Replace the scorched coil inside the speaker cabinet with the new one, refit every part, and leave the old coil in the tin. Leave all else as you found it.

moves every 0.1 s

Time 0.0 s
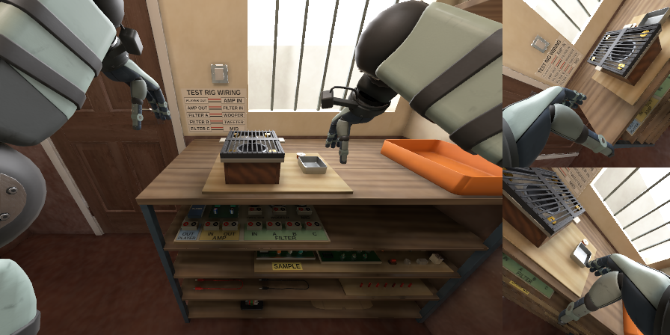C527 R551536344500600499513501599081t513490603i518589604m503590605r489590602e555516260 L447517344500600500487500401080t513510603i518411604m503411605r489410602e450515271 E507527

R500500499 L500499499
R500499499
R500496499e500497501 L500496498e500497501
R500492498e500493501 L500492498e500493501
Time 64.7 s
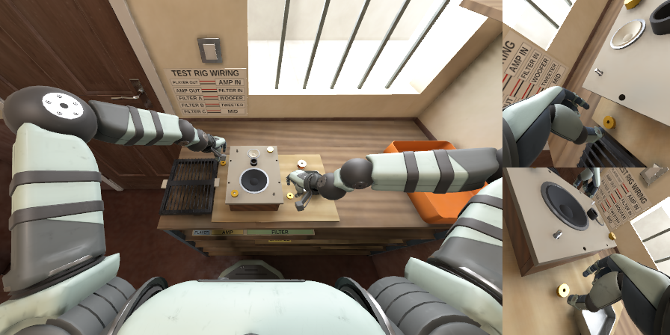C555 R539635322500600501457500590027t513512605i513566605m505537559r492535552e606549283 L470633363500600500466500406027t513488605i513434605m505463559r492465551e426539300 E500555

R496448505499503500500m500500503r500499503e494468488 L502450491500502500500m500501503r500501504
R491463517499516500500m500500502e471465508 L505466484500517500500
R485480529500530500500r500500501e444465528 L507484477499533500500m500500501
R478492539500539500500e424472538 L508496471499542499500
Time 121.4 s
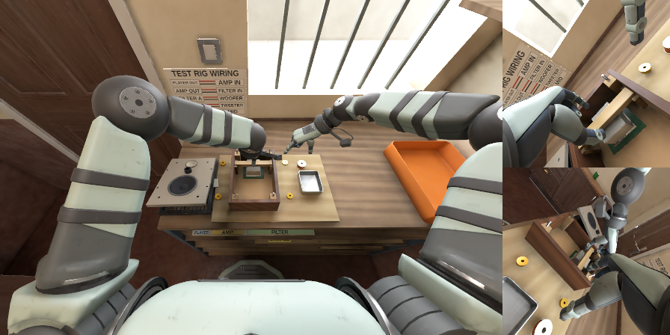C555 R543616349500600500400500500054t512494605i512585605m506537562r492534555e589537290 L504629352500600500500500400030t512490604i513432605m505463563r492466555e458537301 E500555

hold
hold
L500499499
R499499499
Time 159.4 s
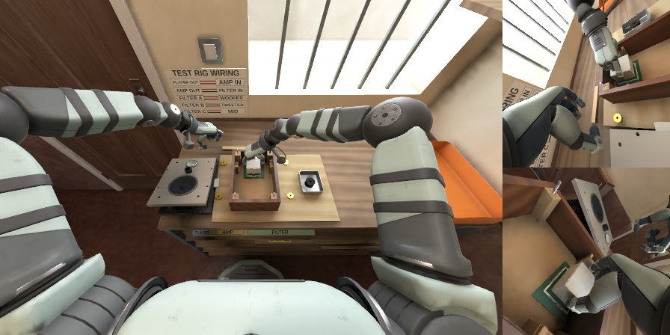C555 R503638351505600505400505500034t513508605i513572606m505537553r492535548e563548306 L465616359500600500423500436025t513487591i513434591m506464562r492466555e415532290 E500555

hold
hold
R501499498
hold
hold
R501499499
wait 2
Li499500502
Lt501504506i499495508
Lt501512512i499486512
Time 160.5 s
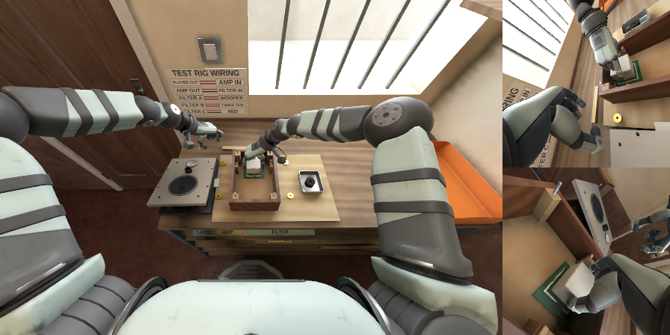C555 R503638351505600505400505500034t513508605i513572606m505537553r492535548e563548305 L465616359500600500423500436030t514489595i512430597m506464562r492466555e415532290 E500555

Lt502519512i500482510
Lt502519506
Lt499511501i501492500
Lt498505499
hold
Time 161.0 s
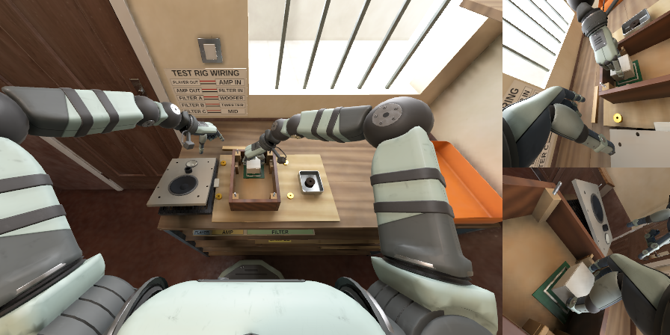C555 R503638351505600505400505500034t513508605i513572606m505537553r492535548e563548305 L465616359500600500423500436059t514510604i513411604m506464562r492466555e415532290 E500555

hold
R500502498503500497500 L510501512500489500500t499493501i500503501
R500505497506500494500 L519503526500477501500t499489501i500507501
R501505498505500495500 L528504538500468501500t500487501i500509501
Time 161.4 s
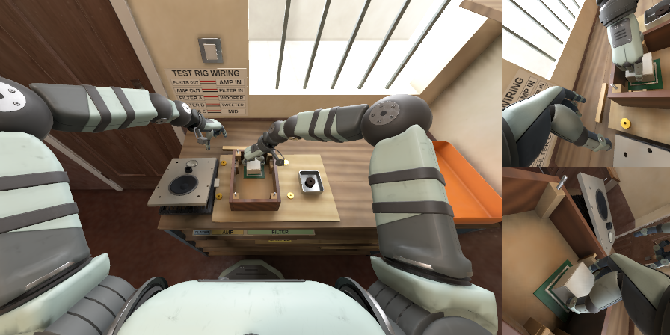C555 R503639351511599510401511501034t513508605i513572606m505537553r492535548e561547305 L470617366500600499439499421049t513502605i513417605m506464562r492466555e421532294 E500555

R501504499 L532505544501462501500t500489500i500510500
R501503499 L533509543501457501500t500490500i500510500
R501503498 L530514538501457501500t500495500i500506500
R499501497 L524522529501470500500t500496500i500506500
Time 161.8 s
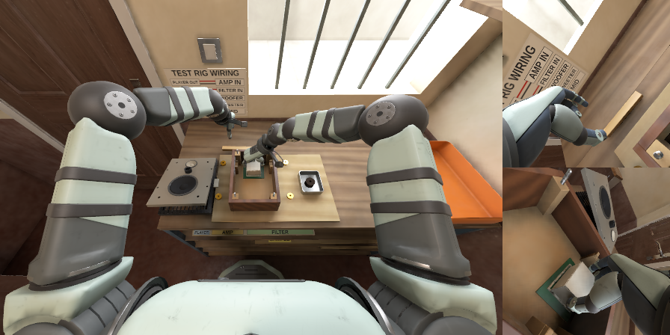C555 R503641351511599511401511501034t513508605i513572606m505537553r492535548e559547305 L483622384500600499494499400033t513491605i513427605m506464562r492466555e446540303 E500555

R498500496499499501500 L516532520501487500500t500497500i500503500
R498501498496499504500 L506540511501496500500t500493499i500507500m500500499r500500499
R500502501494500506500 L502542504t499500500i500502500m499500500r500501500
R503503502494500506500 L500539500t500502500r500500501
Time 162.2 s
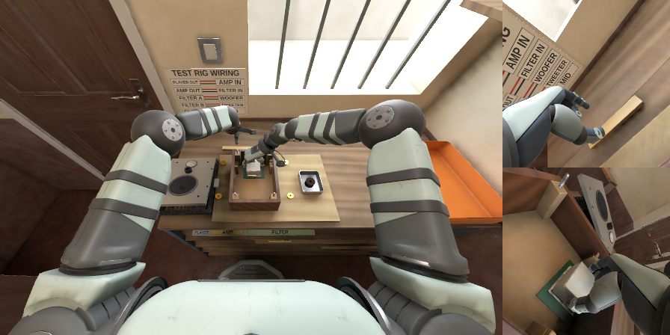C555 R503642351505600505400505500034t513508605i512572606m505537553r492535548e562550306 L486639389500600499500499400027t513488604i513432605m505464562r492466555e457556308 E500555

R504503502495500505500 L500532498m500500501r500500501
R503502501497500503500 L499518497
hold
hold
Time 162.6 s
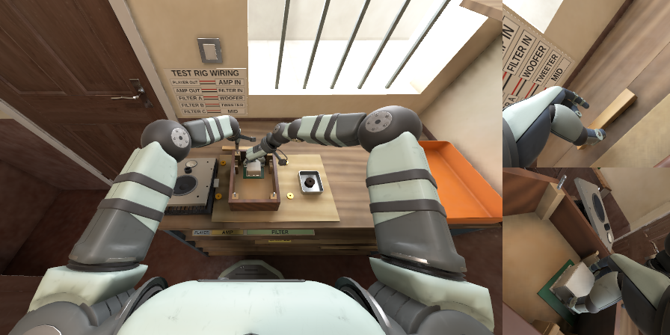C555 R503643351501600501400501499034t513509605i512572606m505537553r492535548e563553307 L486646388500600500500500400030t513490604i513432605m505464563r492466556e457562309 E500555

R500500498500500500500
hold
hold
hold
L499499499
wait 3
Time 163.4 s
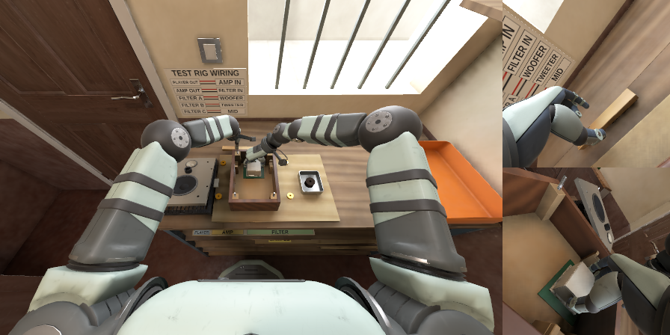C555 R503643351501600501400501499034t513509605i512572606m505537553r492535548e564553307 L486646389500600500500500400030t513490604i513432605m505464563r492466556e457562309 E500555

R500499499t500507500i500493500 L506508498500502500500t500496500i500504500
Rt500499500i500499500 L511517498500503500500t500492500i500507500
R500498499i500501500 L509520497500503500500t500490500i500510500
L503515498t500489500i500511500
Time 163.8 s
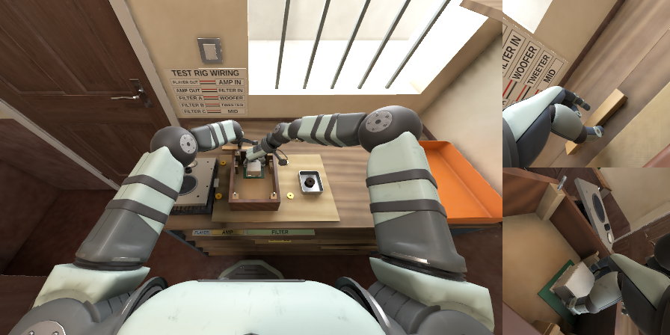C555 R503642351501600501400501499036t512507605i512574606m505537553r492535548e563553307 L489652388500600500497500400020t513484605i513438605m505464563r492466556e460567309 E500555

R500498499t500499500i500501500 L501508498501501500500t500489500i500511500
R499495499 Lt500499500i500502500
R499484499t500494500i500505500 Lt501493498i501508498m500500498r500500498
R500474499t500490500i500509500m500499505r500499504 Lt501487496i502513496m500500497
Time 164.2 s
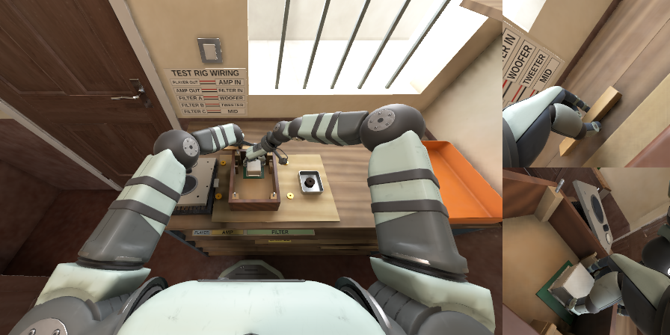C555 R503640351501600501400501499039t512505605i512576606m505537553r492535548e564551306 L490654388500600500496500400009t513476604i513446605m505464562r492466555e460569309 E500555

R500480498t500490500i500508500 Lt501483494i502517494r500500497
R500492498m500500505r500499505 L499498498t501484495m500500497
Rm500500505r500499504 L499495499r500500498
R500496500m500500504 L499490499m500500497r500500498
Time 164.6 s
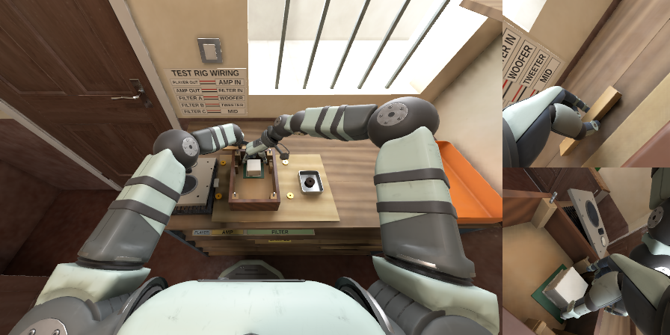C555 R503635351501600501400501499052t512495605i512584605m505536559r492534553e564548305 L490653388500600500496500400007t513475604i513448605m505463559r492466552e460569309 E500555

R502478499m500500503r500500502e506492496 L500479499r500500498
R508459498500502500500 L500466498
R522459496500512501500 L499453498m500500497r500500498
R536472495500523501500 L500445497
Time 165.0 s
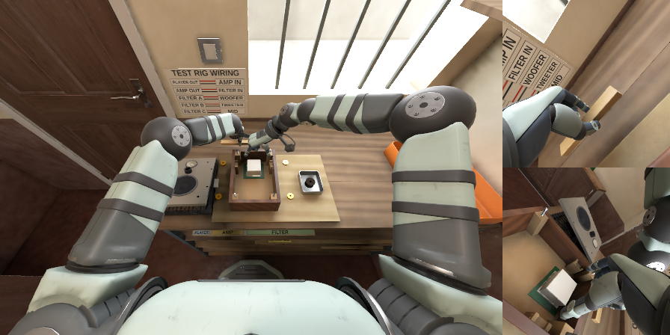C555 R508622351501600501400501507052t512495605i512584605m505536562r492534555e571540300 L490640388500600501496501400007t513475604i513448605m506463556r492466550e459558308 E500555

R548484495499529501500 L502443495e495468493
R553491496499531501500 L505447490m500499498r500499498
R553495496499531500500 L510462474503499501500
R551495495500530500500 L516477457507498502500
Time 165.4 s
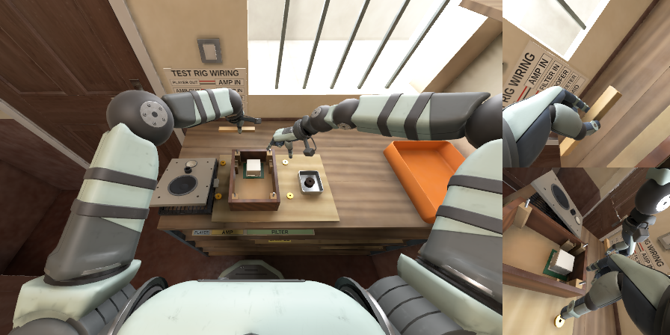C555 R529617350500600500413500549052t512495605i512584605m505536562r492534555e588534289 L492620383499600502497502400007t513475604i513448605m506463553r492465548e455542304 E500555

R541495495500524500500 L520489446509498502500
R530496496500517500500 L521495445509498502500r500499499
R515498498500509500500 L521500449509498502500
L519502455508499502500
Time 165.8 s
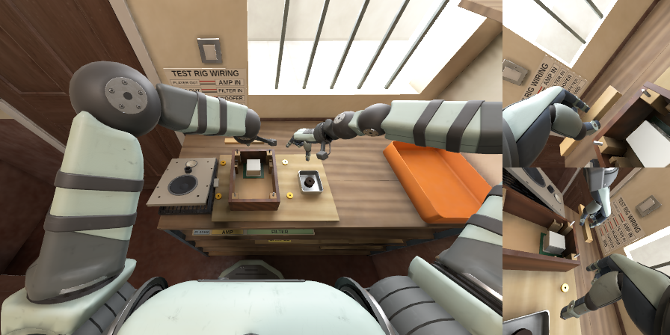C555 R542616349499600500429499570052t512495605i512584605m505536562r492534555e597533282 L500617362496599516500516401007t513475604i513448605m506462553r492464547e459531298 E500555

R499500500 L513508467505499502500
R499499500500500499500 L506515479502499501500
R499499499 L502520490
R498499499 L500520497
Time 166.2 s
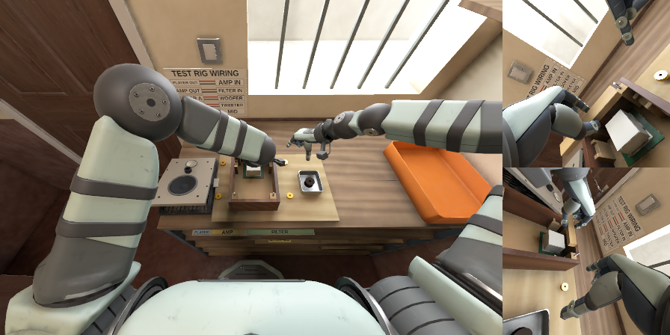C555 R543616349500600500429500571052t512495605i512584605m505536562r492534555e596533282 L504623352495598521500521402007t513475604i513448605m506462553r492464547e466532296 E500555

L499514499
hold
hold
hold
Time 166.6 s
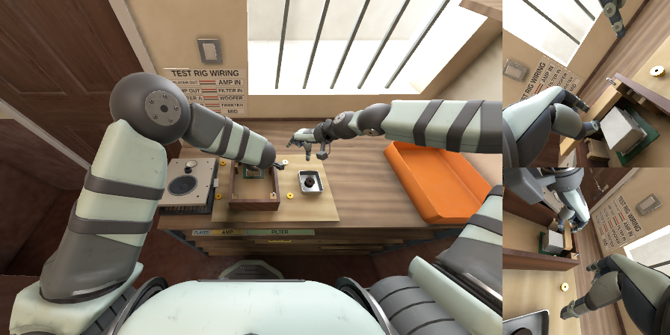C555 R542616349500600500429500570052t512495605i512584605m505536562r492534555e596533282 L504626352495598520500521402007t513475604i513448605m506462553r492464547e467534297 E500555

hold
hold
R498499500
hold
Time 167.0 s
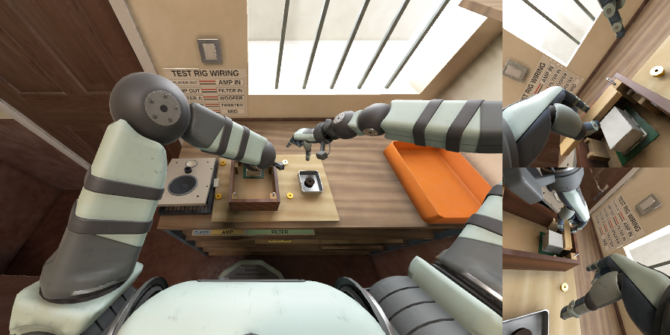C555 R542616349500600500429500570052t512495605i512584605m505536562r492534555e596533282 L504626352495598520500520402007t513475604i513448605m506462553r492464547e467534297 E500555

hold
hold
L501499499502503501500
L503500500504505501500
L502503500
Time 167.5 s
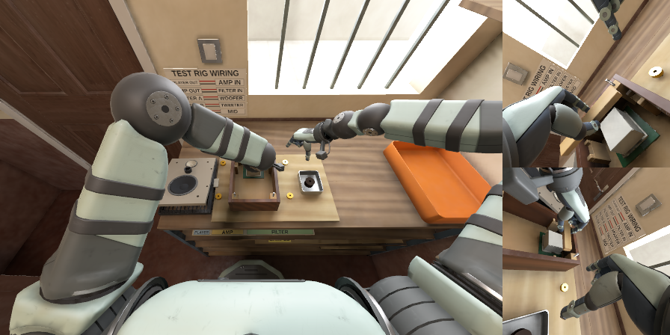C555 R542616349500600500429500570052t512495605i512584605m505536562r492534555e596533282 L505626353494597523497523403007t513475604i513448605m506462553r492464547e468534297 E500555

L500506499
L499507499
L499508499e499509506
L502507499e499510506
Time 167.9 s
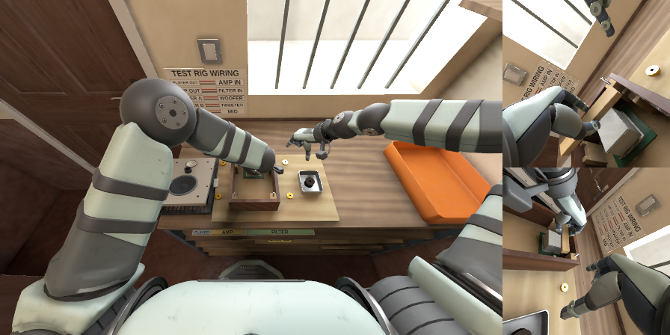C555 R542616349500600500429500570052t512495605i512584605m505536562r492534555e596533282 L505630353495597524496524403007t513475604i513448605m506462553r492464547e469537298 E500555

L504505499e499510506
L502504499500501498500e493509507
L499504499500501495500e486508508
L497506499500501494500
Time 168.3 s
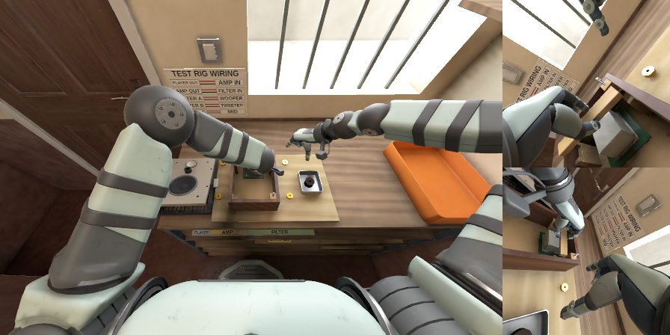C555 R542616349500600500429500570052t512495605i512584605m505536562r492534555e596533282 L506632353498597524496524403007t512475604i513448605m506462553r492464547e466540301 E500555

L495507500501501495500
L496507499500501497500
L498508498
R499500499 L498508498
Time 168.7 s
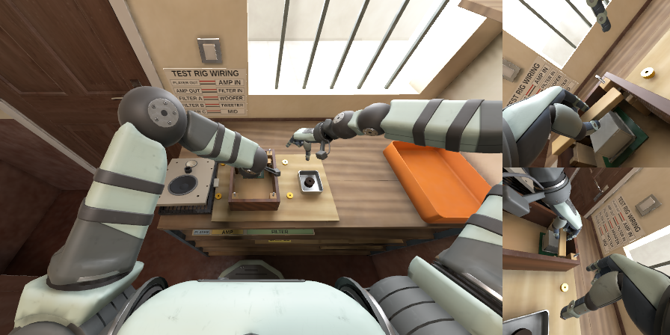C555 R542616349500600500429500570052t512495605i512584605m505536562r492534555e596533282 L506634353503597524496525403007t513474604i513447605m506462553r492464547e463542303 E500555

L498506497
L499505496499500500500
L499504495497500500500
L499505496493500500500
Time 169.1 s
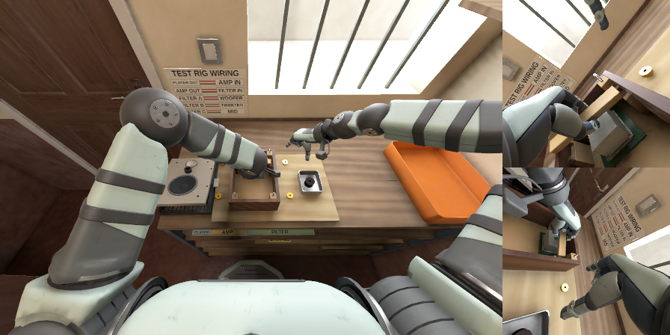C555 R542616349500600500429500570052t512495605i512584605m505536562r492534555e596533282 L506635352503597523496523403006t512474604i513447605m506462553r492464547e463542303 E500555

L499505499490500500500
L499504501488500500500
L499504501488500499500
L499503501492500499500i502513495
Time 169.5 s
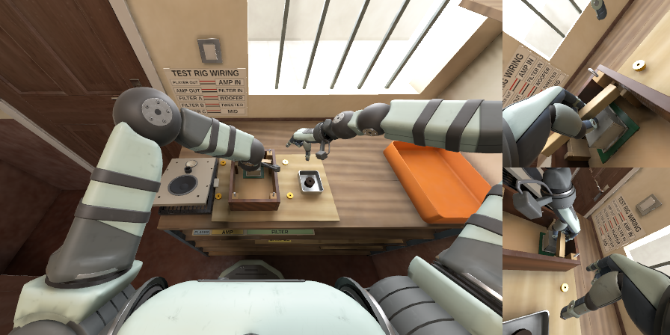C555 R542616349500600500429500570052t512495605i512584605m505536562r492534555e596533282 L506637352503600507496507400000t513470603i513452604m506462553r492464547e460543304 E500555

L500501500496500500500
hold
hold
hold
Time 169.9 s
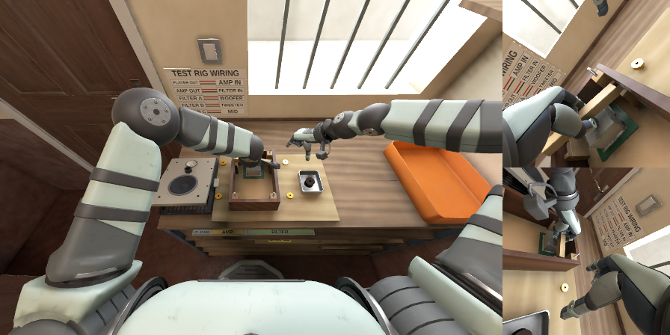C555 R542616349500600500429500570052t512495605i512584605m505536562r492534555e596533282 L506637353503600504496504400000t513470603i514452604m506463553r492464547e459543304 E500555

L499500499t501492498i502509497
Lt500497499i500503499
L499499499t500501500i500499500
hold
L499498499t500501500
Li500499500
L499497499t500502500i500497500
